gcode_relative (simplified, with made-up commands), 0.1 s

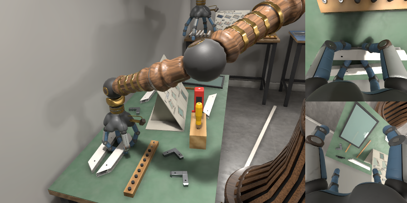R 627 -284 334, 0 0 -100, 0 100 0, 195, tips 0 -110 179, 109 0 179, 0 109 179, -109 0 179. L 648 572 18, -1 0 -100, -82 57 0, 56, tips 0 38 178, 36 1 178, -1 -38 177, -37 -2 178. Base. Camera 83 1179 653, 48 -75 -46, -85 -52 -6

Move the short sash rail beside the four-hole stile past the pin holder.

T2 G91 G1 X0.0 Y0.2 Z5.1 A0.0 B0.0 C0.0 S34.3
